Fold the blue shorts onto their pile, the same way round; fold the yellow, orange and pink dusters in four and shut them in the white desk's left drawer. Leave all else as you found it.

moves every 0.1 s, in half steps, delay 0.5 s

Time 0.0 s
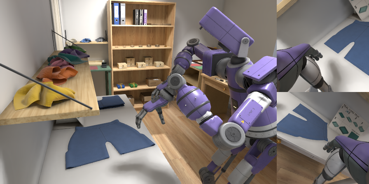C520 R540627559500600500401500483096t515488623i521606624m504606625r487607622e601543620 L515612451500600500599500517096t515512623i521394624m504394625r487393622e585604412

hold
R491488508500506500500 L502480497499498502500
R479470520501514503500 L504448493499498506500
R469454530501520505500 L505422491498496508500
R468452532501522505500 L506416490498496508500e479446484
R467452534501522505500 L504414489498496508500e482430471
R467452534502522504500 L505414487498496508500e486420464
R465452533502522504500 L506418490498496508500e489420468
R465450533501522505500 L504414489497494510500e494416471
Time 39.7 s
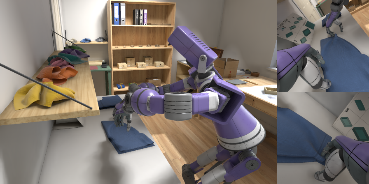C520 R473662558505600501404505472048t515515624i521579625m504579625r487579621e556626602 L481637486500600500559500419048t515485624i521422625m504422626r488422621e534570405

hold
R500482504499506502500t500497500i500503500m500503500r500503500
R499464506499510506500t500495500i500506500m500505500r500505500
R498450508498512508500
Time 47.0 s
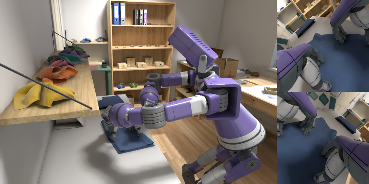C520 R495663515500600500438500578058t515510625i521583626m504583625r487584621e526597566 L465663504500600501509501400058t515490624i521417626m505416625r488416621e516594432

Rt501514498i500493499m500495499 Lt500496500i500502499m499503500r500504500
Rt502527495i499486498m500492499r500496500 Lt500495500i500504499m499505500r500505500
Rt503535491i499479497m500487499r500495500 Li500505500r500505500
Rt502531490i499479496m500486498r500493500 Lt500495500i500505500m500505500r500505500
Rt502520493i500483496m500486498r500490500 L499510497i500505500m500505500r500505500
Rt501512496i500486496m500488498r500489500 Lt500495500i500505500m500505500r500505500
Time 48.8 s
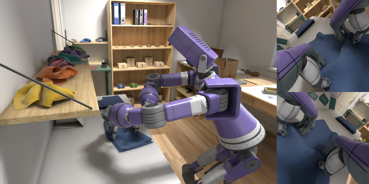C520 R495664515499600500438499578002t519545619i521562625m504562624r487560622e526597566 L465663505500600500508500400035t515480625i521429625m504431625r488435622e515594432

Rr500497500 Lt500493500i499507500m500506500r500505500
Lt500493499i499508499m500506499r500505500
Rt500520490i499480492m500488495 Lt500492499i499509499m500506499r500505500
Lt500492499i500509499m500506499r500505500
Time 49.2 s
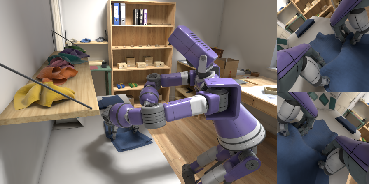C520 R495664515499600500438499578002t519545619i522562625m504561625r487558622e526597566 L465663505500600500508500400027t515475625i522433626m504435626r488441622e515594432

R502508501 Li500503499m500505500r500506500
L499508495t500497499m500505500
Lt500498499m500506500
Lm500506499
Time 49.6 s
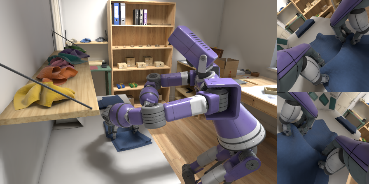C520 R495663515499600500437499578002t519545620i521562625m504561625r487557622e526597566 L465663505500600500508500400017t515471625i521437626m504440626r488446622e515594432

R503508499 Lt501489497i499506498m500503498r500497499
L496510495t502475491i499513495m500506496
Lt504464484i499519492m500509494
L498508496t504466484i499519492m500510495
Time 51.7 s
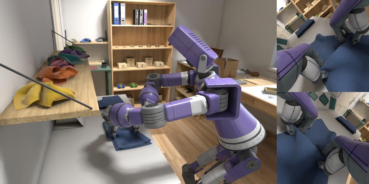C520 R495663515499600500438500578002t519544620i523562625m504561625r487556622e526597566 L465663505500600500508500400004t516461623i520441625m503444626r487449622e516594432

L498508496
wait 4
L498510496
hold
hold
L499508495
hold
hold
R502492501 L498492496
R502476501 L498476496
R502462501m501489496r501498499 L498462499
R501458503500498500500t500521490 L500456500m502513494r501501499
R499454509500492500500i497479492 L502452501500492500500
R495454516500484500500m501489495r500499500 L504452500500484500500
R495450520500480500500t500522489i497478491m501488495e505458535 L504450500500478500500e507454481
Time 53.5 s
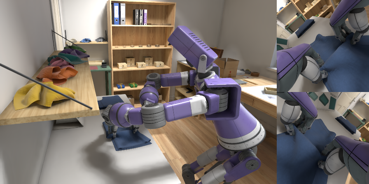C520 R495662515500600500437500578001t519544620i523562625m504560625r487556622e526597567 L465662504500600500508500400003t516461623i520441625m503444626r487449622e516593432

R495450520500478500500r500498500e507456536 L505450499500478500500
R495450520500478500500i500477491e509446533 L505450499500478500500
R495454520500478500500t500523488m500489495e511442532 L505452499500480500500
R495452520500480500500e514448536 L504450500500478500500
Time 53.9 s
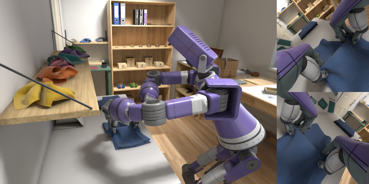C520 R495652517500600500433500574001t519544621i521562626m504559625r488555621e526591571 L466652504500600500514500401003t516461623i520441625m504444626r488449622e516587429

R493452519500480500500e516464537 L505454499500478500500r500502500
R490454517500480500500m500489495r500499500e517468535 L504454500500478500500
R487456518500478500500t498525487 L503456502500480500500
R487462518501478498500 L505460503498480499500t504469484
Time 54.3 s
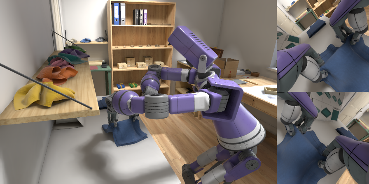C520 R494643521500600500424500565000t521544621i521561626m505558625r488553621e527583576 L467643504500600500527500404003t516461623i520441625m504444626r488448622e518580426

R486462520500478500500i496478491m501489495 L505464503498478499500
R487460518500478500500 L505460503500478500500
R487460518500478500500r500499500 L505460503500478500500
R487460518500478500500t497526487i494478491 L505460503500478500500
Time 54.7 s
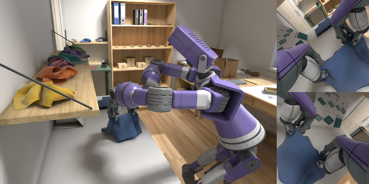C520 R492634524499600500415500553000t522544621i524561626m504557625r488552621e530574583 L468633504499600500541500409003t516461623i520441625m504444626r487449622e520572424

R487462518500480500500m500489495e519498532 L505462503500478500500
R486462517500480500500i495477490e518498529 L505462503500478500500
R485462519500478500500t498526486i498476490m500489495r500499500e519496527 L503460502500478500500
R483462518499478502500e520488525 L502462504500478500500e506480506
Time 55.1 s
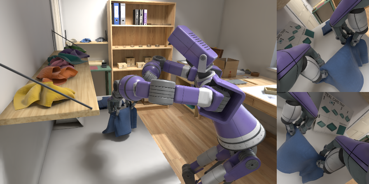C520 R489625529500600500407500537000t523543622i526560626m505556626r488552621e535570592 L469625505500600500556500417003t516461623i520441625m504444626r487449622e522563424

R481466517500478500500 L503466506500478500500e503486506
R480468514500480500500t497527486 L500466507499478502500e500490507
R480470514498480499500i496476490 L500468507497480501500e499490509
R480468514498478499500 L501468505498480499500e501486510
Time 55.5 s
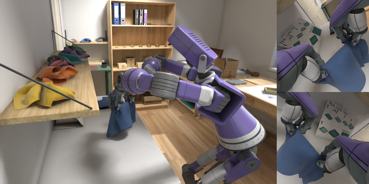C520 R487618532500600500403500525000t522544622i523561626m504555626r488551621e538569596 L470618505500600500567500426003t516461623i520441625m504444626r487449622e524558424

R479466516500478500500m502489494r500499500 L503468506500478500500e502484513
R480468514499478502500i496475489 L503468506500478500500e500488512
R480468514499478502500 L503468506500478500500e497492512
R479468513500478500500 L500468507500478500500e497492512
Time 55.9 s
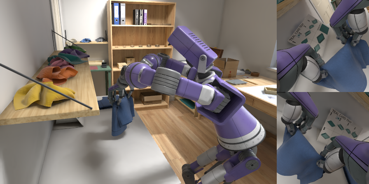C520 R483611535500600500400500510000t523544622i524560626m503555626r488550621e542567600 L470611507499600500577500437003t515461623i520441625m504444626r487448623e525555425

R480472514500482500500 L500472507500480500500e496494514
R488482509500488500500 L500480504500488500500
hold
hold
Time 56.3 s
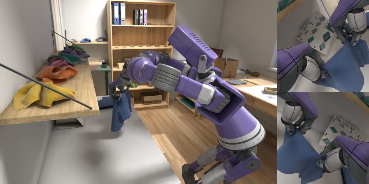C520 R479605538500600499400500494000t523544622i524560627m505555626r488549621e544566603 L471604508500600499586500449003t515461623i520441625m504444626r487448623e525552427

hold
hold
hold
hold
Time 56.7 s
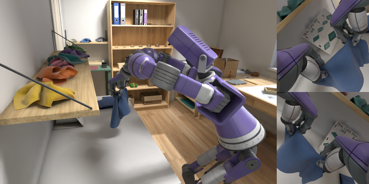C520 R476600540500600499402500483000t524544622i524560627m505555626r488549621e545566604 L471599509500600499591500459003t515461623i520441625m504444626r487448623e524551430

hold
hold
hold
hold
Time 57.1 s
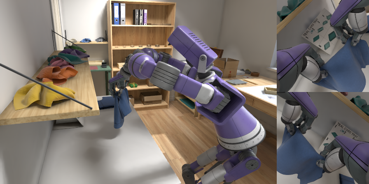C520 R476600540500600499402500483000t524544622i524560627m505555626r488549621e545566604 L471600509500600499591500459003t515461623i520441625m504444626r487448623e524551430

hold
hold
hold
hold
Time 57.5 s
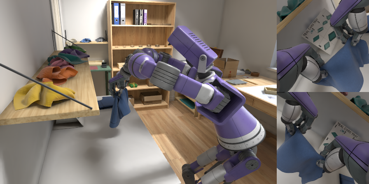C520 R476600540500600499401500483000t524544622i524560627m505555626r488549621e545566604 L471600509500600499591500459003t515461623i520441625m504444626r487448623e524551430

hold
hold
hold
hold
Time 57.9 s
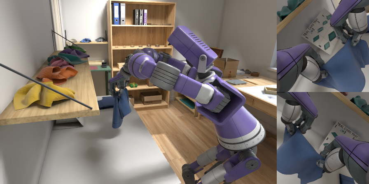C520 R476600540500600499401500483000t524544622i524560627m505555626r488549621e545566604 L471600509500600499591500459003t515461623i520441625m504444626r487448623e524551430

hold
hold
hold
hold
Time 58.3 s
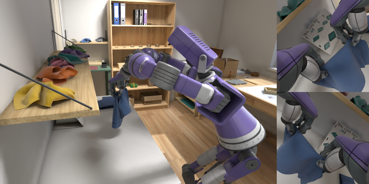C520 R476600540500600499401500483000t524544622i524560627m505555626r488549621e545566604 L471600509500600499591500459003t515461623i520441625m504444626r487448623e524551430

hold
hold
hold
hold
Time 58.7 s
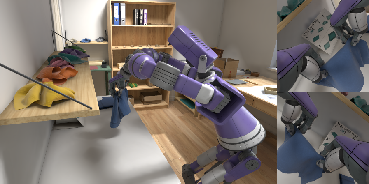C520 R476600540500600499401500483000t524544622i524560627m505555626r488549621e545566604 L471600509500600499591500459003t515461623i520441625m504444626r487448623e524551430

hold
hold
hold
hold
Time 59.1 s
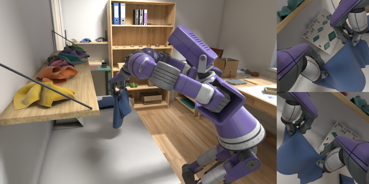C520 R476600540500600499401500483000t524544622i524560627m505555626r488549621e545566604 L471600509500600499591500459003t515461623i520441625m504444626r487448623e524551430

hold
hold
hold
hold
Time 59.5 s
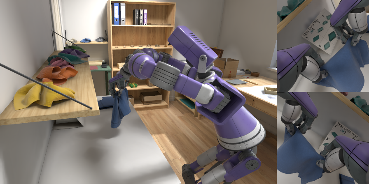C520 R476600540500600499401500483000t524544622i524560627m505555626r488549621e545566604 L471600509500600499591500459003t515461623i520441625m504444626r487448623e524551430

hold
hold
B500499500
B500497501
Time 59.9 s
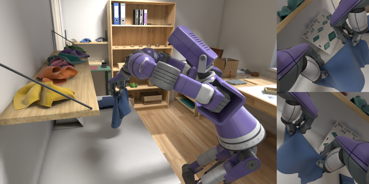C520 R476600540500600499401500483000t524544622i524560627m505555626r488549621e545566604 L471600509500600499591500459003t515461623i520441625m504444626r487448623e524551430

B501494502
B501492503
B502491504
B502489505
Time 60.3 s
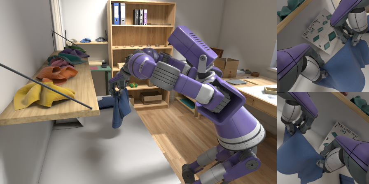C520 R476600540500600499401500483000t524544622i524560627m505555626r488549621e545566604 L471600509500600499591500459003t515461623i520441625m504444626r487448623e524551430

B502486505
B502484505
B502482506
B503481507
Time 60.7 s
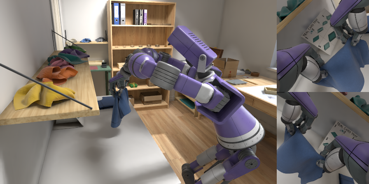C520 R476600542500600499402500482000t524544622i524560627m505555626r488549621e545566606 L471600511500600499591500459003t515461623i520441625m504444626r487448623e525551431

B503479508
B504477509
B504475510
B504474510
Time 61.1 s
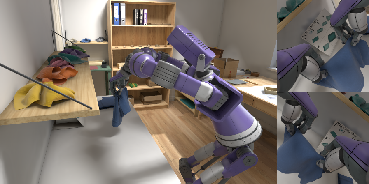C520 R475600546500600499402500481000t524544622i524560627m505555626r488549621e543566612 L471600515500600499592500461003t515461623i520441625m504444626r487448623e526551437

B504472511
B504471511
B504469512
B505467512
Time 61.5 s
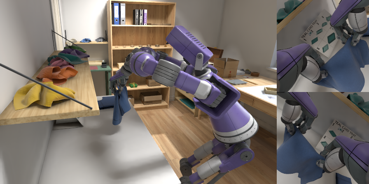C520 R474600552500600499402500478000t524544622i524560627m505555626r488549621e540566619 L470600521500600499593500463003t515461623i520441625m504444626r487448623e528551444

B505466512
B506464513
B506463514
B506462514
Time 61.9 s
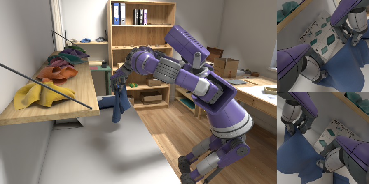C520 R473600558500600499403500475000t524544622i524560627m505555626r488549621e537566626 L470600527500600499594500466003t515461623i520441625m504444626r487448623e529551451

B506462514
B506461515
B506460515
B506459515
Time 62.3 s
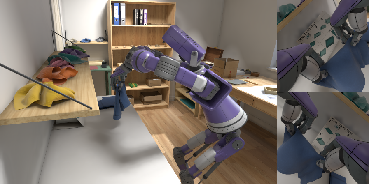C520 R470600569500600499404500471000t524544622i524560627m505555626r488549621e531566641 L469600537500600499595500470003t515461623i520441625m504444626r487448623e531551465

B506458516
B506458516
B507457516
B507457516
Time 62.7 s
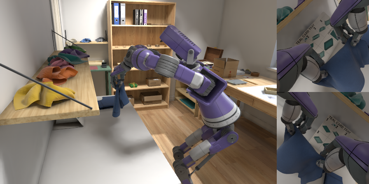C520 R467600579500600499405500467000t524544622i524560627m505555626r488549621e525566653 L467600547500600499597500474003t515461623i520441625m504444626r487448623e533551478

B507457516
B506458516
B507456517
B507457516
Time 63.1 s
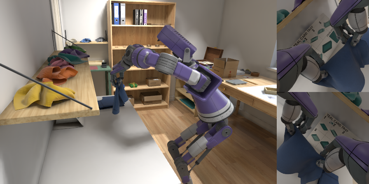C520 R464600590500600499407500463000t524544622i524560627m505555626r488549621e519566667 L465600558500600499598500478003t515461623i520441625m504444626r487448623e534551492

B507457516
B506457516
B506458516
B506458516
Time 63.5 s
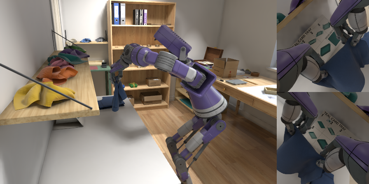C520 R460600600500600499409500459000t524544622i524560627m505555626r488549621e511566680 L463600569500600499599500483003t515461623i520441625m504444626r487448623e534551506

B507458516
B506459515
B506461514
B506461515
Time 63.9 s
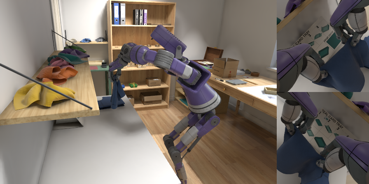C520 R455600611500600499411500455000t524544622i524560627m505555625r488549621e503566693 L459600580500600499599500487003t515461623i520441625m504444626r487448623e534551520

B506462515
B506463514
B506464513
B505465513
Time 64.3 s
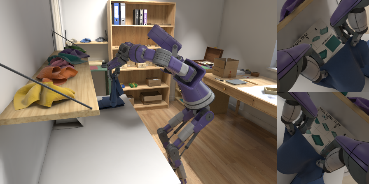C520 R451600620501600499413500451000t524544622i524560627m505555625r488549621e496566702 L456600589500600499600500491003t515461623i520441625m504444626r487448623e533551530

B505467513
B505468512
B504470511
B504471511
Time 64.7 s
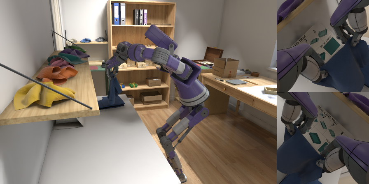C520 R445600630501600499415500447000t524544622i524560627m505554625r488549621e486566715 L452600599500600499600500496003t515461623i520441625m504444626r487448623e531551545

B504472510
B504474510
B504476509
B503477509
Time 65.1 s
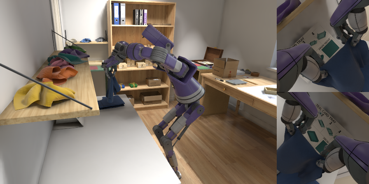C520 R441600636501600499417500445000t524544622i524560627m505554625r488549621e480566722 L449600606500600499600500499003t515461623i520441625m504444626r487448623e530551554

B503479507
B503481507
B503483506
B502486506
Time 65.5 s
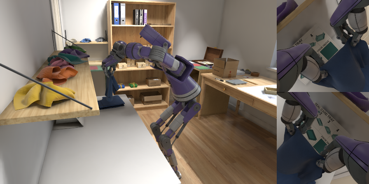C520 R437600643501600499418500442000t524544622i524560627m505554625r488549621e472566731 L446600613500600499600500502003t515461623i520441625m504444627r487448623e528551565

B501488505
B501489504
B501491503
B501493502
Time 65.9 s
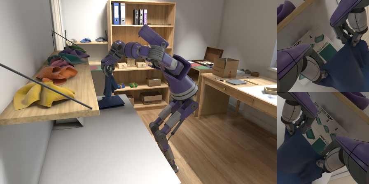C520 R434600648501600499420500440000t524544622i524560627m505554625r488549621e467566736 L444600618500600499600500504003t515461623i520441625m504444626r487448623e527551571

B501495502
hold
hold
hold
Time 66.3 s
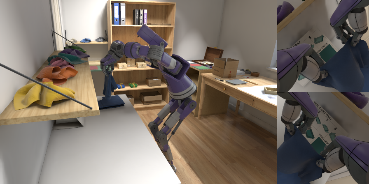C520 R433600650501600499420500440000t524544622i524560627m505554625r488549621e465566739 L442600620500600499600500505003t515461623i520441625m504444626r487448623e526551574

hold
hold
hold
hold
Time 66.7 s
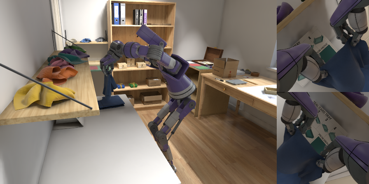C520 R432600651501600499421500439000t524544622i524560627m505554625r488549621e464566740 L442600621500600499600500506003t515461623i520441625m504444626r487448623e526551575

hold
hold
hold
hold
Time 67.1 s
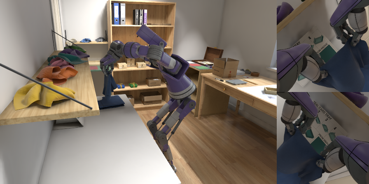C520 R432600651501600499421500439000t524544622i524560627m505554625r488549621e464566739 L442600621500600499600500506003t515461623i520441625m504444626r487448623e526551575

hold
hold
hold
hold
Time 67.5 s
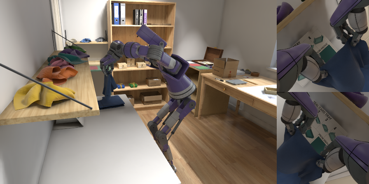C520 R432600651501600499421500439000t524544622i524560627m505554625r488549621e464566740 L442600621500600499600500506003t515461623i520441625m504444626r487448623e526551575

hold
hold
R498500499 L498500499
R482502494499502502500 L484502495499494502500
R466506492497504505500 L468506491499490506500
